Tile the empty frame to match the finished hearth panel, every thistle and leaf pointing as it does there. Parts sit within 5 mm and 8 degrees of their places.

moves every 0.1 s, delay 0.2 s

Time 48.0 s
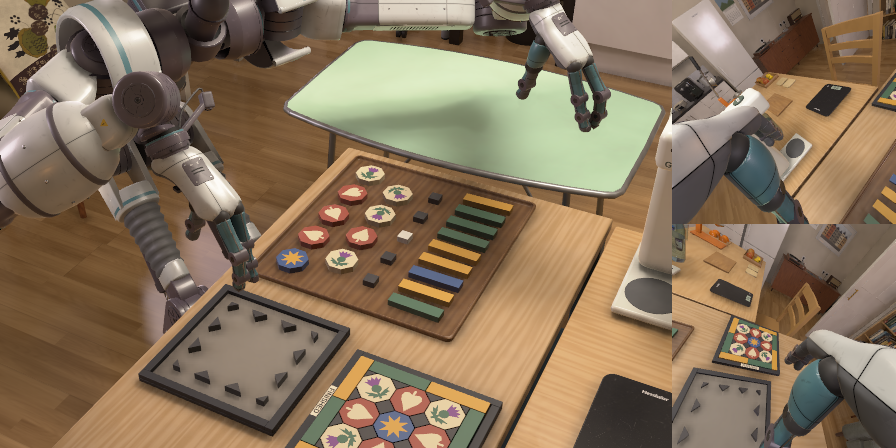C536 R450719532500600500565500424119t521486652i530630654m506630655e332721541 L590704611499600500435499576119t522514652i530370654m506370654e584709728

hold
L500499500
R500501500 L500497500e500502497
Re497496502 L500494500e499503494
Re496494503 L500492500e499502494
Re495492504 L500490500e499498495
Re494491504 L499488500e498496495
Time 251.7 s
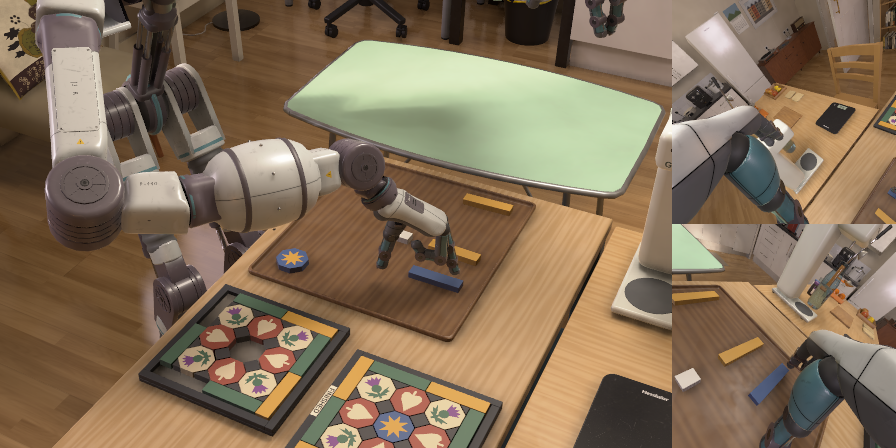C536 R533770588500600502598500482077t522492653i522624655m509554593e401708546 L590660611500600501435499576119t522514652i530370654m506370654e577681716

R530502535498517500500e547518530
R524503528498514500500e538514527
R514505516499508500500
R506505507499503500500
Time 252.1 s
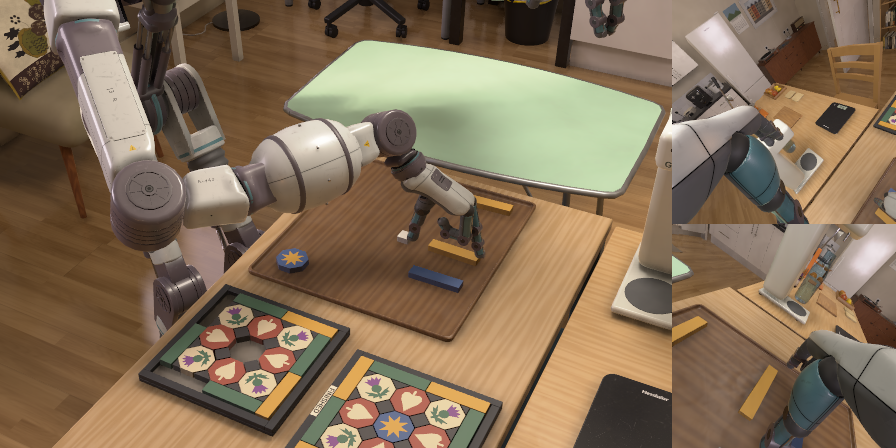C536 R547770604501600501590500456077t522492653i522624655m509554593e421716558 L590660611500600500435499576119t522514652i530370654m506370654e577681716

hold
R500501500
hold
hold
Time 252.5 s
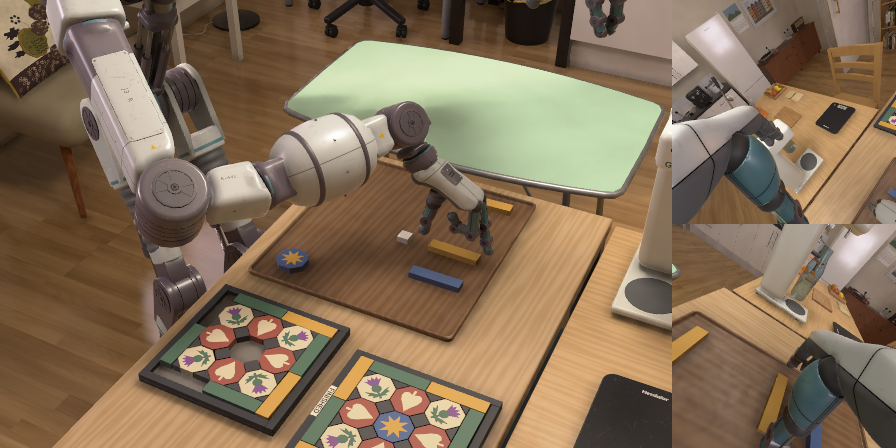C536 R551772608500600500586500449077t522492653i522624655m509554593e428719562 L590660611500600500435499576119t522514652i530370654m506370654e577681716

R500503501
R500505502
R499509502
R500511501
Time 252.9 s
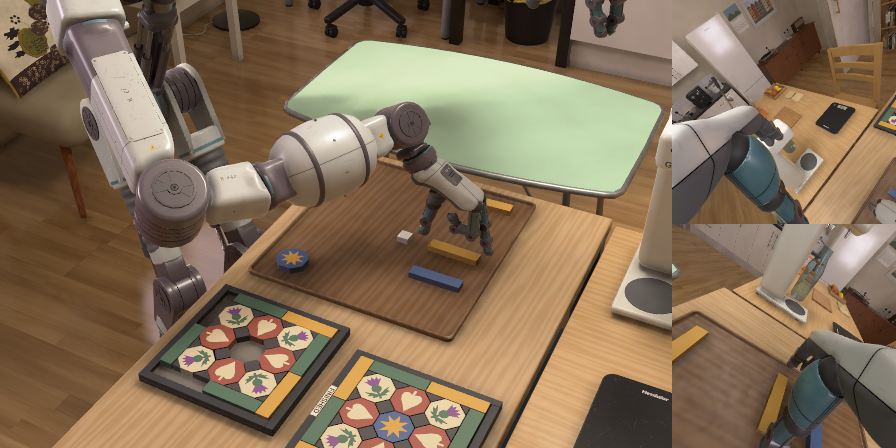C536 R551772608501600500586499449077t522492653i522624655m509554593e427719562 L590660611500600500435500576119t522514652i530370654m506370654e577681716

R500511500501501500500
R500509500
R500506500500500500500
hold
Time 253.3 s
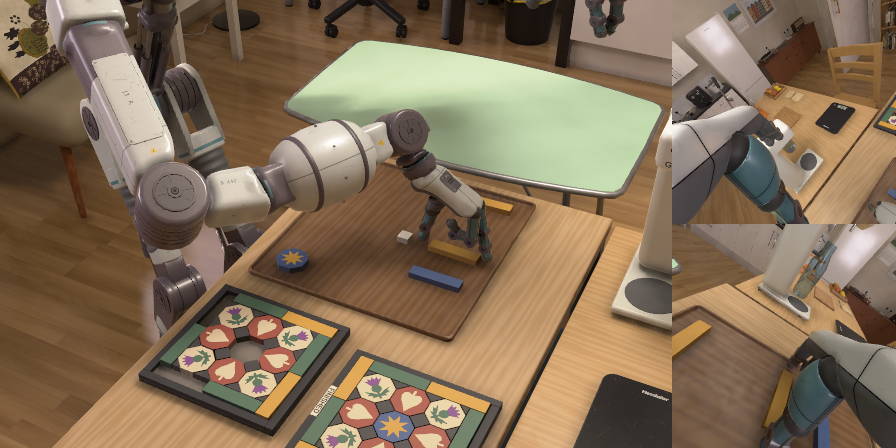C536 R551776609501600500586500449077t522492653i522624655m509554593e427721564 L590660611500600500435499576119t522514652i530370654m506370654e577681716

hold
hold
Rt500504500i500497500
Rt500505500i500495500
Rt499505500i499496500
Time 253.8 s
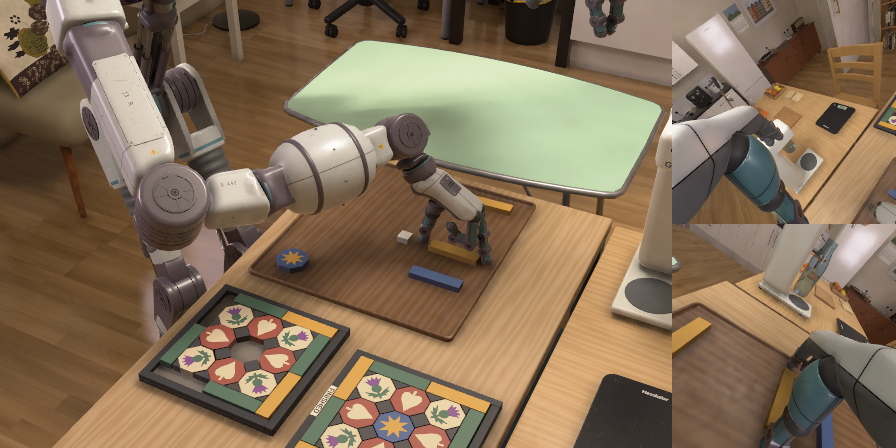C536 R551778609501600500586500449076t522492653i522624655m509554593e427722564 L590660611500600500435500576119t522514652i530370654m506370654e577681716

Rt499504500i499496500
Rt500504500i500496500
Rt500501500i500499500
Rt500503501i500498501m500500499
Rt500507501i500494501m500500497
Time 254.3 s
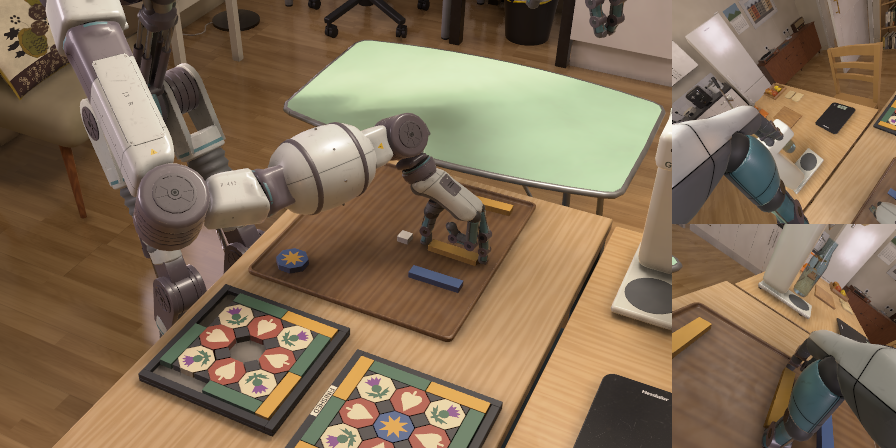C536 R551778609501600500586500449067t521498653i521617655m509554593e427722564 L590660611500600500435499576119t522514652i530370654m506370654e577681716

Rt500509501i500491501m500499496
Rm500500496
R500498500t500509501i501492501m500500496
R500496500m500500496
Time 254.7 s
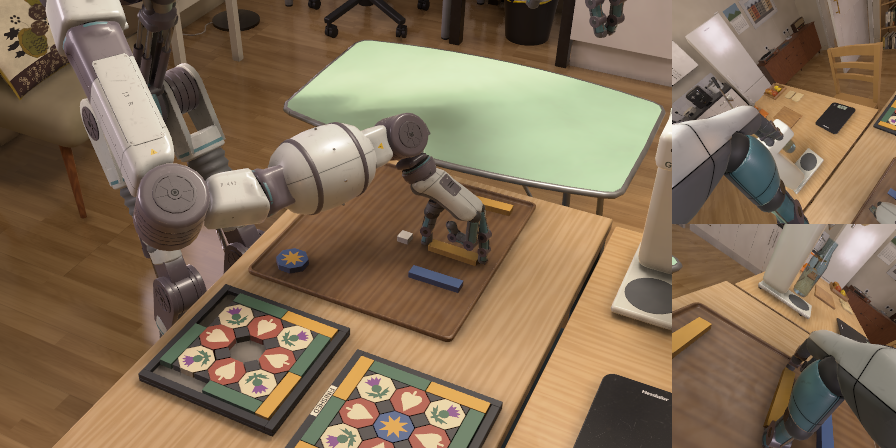C536 R551778609501600500586500449065t521500654i521617655m509554590e427722564 L590660611500600500435499576119t522514652i530370654m506370654e577681716

R499491499m500500496e500494495
R496486497m500500496e499491493
R488482491e490491488
R476482483m500500496e476491482
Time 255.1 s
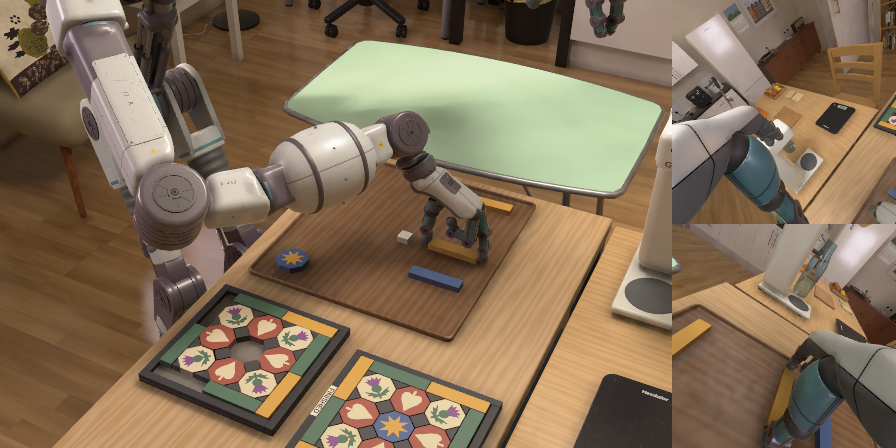C536 R551776609501600501586500449065t521500654i522617655m509554585e427721563 L590660611500600500435499576119t522514652i530370654m506370654e577681716

R464487475500500500500e463492478
R458491471e454492477
R455496469500499500500m500502498e450492479
R455499469e448491481
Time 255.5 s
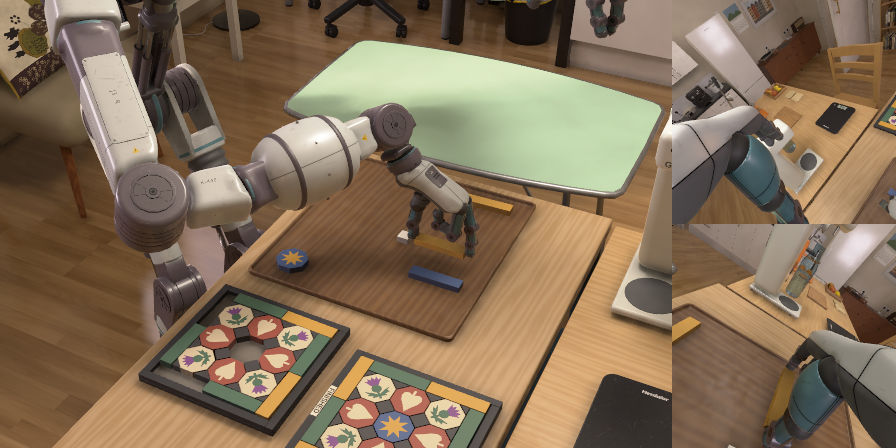C536 R542769602501600500586499449065t521500654i522617655m509554580e418717557 L591660611499600500435500576119t522514652i530370654m506370654e577681716

R455501469e447490483
R455501470e447489486
R455500469500500500500e446487488
R455499468e445485490
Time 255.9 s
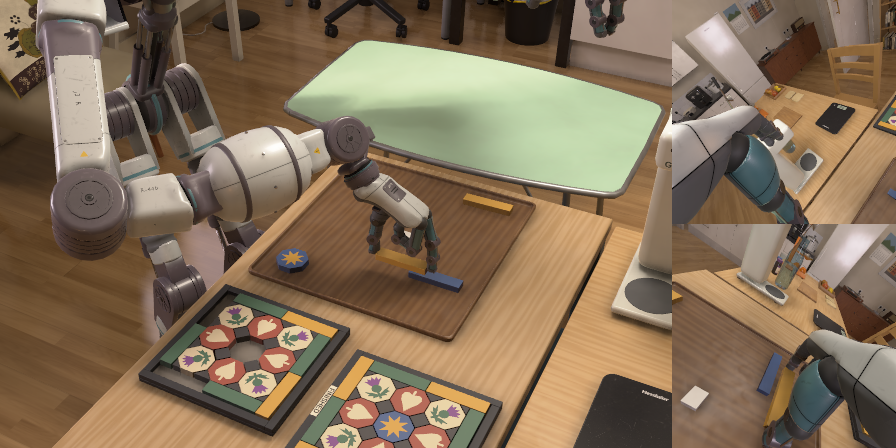C536 R522768589502600500587498450066t521500654i522617655m509556578e395714548 L590660611500600500435500576119t522514652i530370654m506370654e577681716

R455500469e445484493
R455499469e445482496
R455500469500499500500e445481498
R455501469e446480501
